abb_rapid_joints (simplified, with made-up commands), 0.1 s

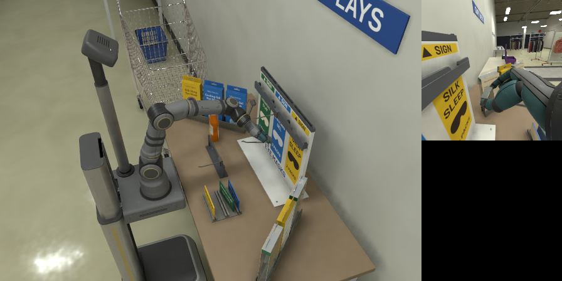R joints 10 9 18 98 105 -66 -24, 553 -122 320, 72 -31 -62, -27 -95 17, 12, tips 13 22 104, 13 57 105, 5 38 53. Torso joints 577. Base. Camera 10 -1111 1344, 21 70 -68, 95 -30 -3
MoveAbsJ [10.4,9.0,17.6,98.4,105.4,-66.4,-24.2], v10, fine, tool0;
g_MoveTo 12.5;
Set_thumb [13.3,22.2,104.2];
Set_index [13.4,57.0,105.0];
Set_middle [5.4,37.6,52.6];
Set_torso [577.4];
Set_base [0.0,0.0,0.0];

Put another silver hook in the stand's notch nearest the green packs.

MoveAbsJ [14.9,10.4,15.7,88.2,110.3,-58.0,-36.4], v500, fine, tool0;
g_MoveTo 0.0;
Set_thumb [14.4,36.9,99.4];
Set_index [15.1,42.2,100.7];
Set_middle [5.4,37.6,52.5];
Set_base [-0.1,0.1,0.0];
